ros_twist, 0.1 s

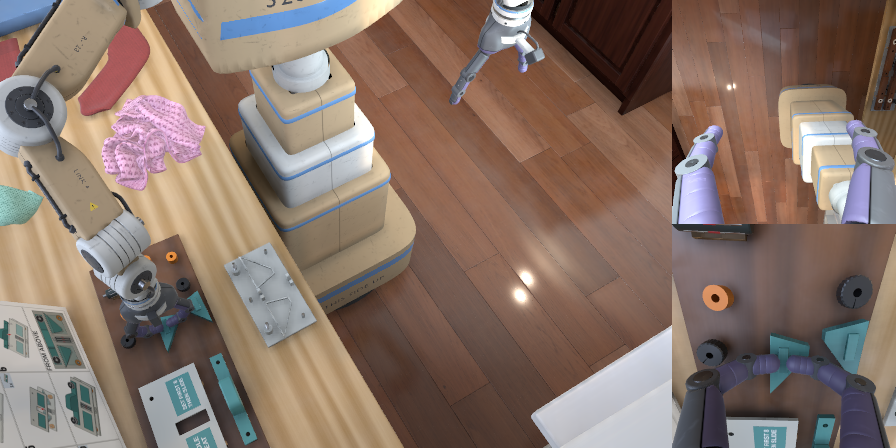R 387 -485 735, 0 1 -100, 6 100 1, 5, tips 0 -12 129, 0 10 129. L 357 200 972, 0 0 -100, 0 -100 0, 126, tips 0 75 146, 0 -74 147. Base. Camera 885 -406 1778, -44 24 -86, 50 87 -1

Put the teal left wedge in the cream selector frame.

right_twist: {linear: {x: -0.002, y: -0.001, z: 0.028}, angular: {x: 0.00, y: 0.00, z: 0.00}}
right_gripper: {position: 0.000}
right_thumb: {thumb_x: 0.000, thumb_y: 0.000, thumb_z: 0.000}
right_index: {index_x: 0.000, index_y: 0.000, index_z: 0.000}
left_twist: {linear: {x: 0.000, y: 0.000, z: 0.000}, angular: {x: 0.00, y: 0.00, z: 0.00}}
left_gripper: {position: 0.126}
left_thumb: {thumb_x: 0.000, thumb_y: 0.000, thumb_z: 0.000}
left_index: {index_x: 0.000, index_y: 0.000, index_z: 0.000}
cmd_vel: {linear: {x: 0.000, y: 0.000}, angular: {z: 0.00}}
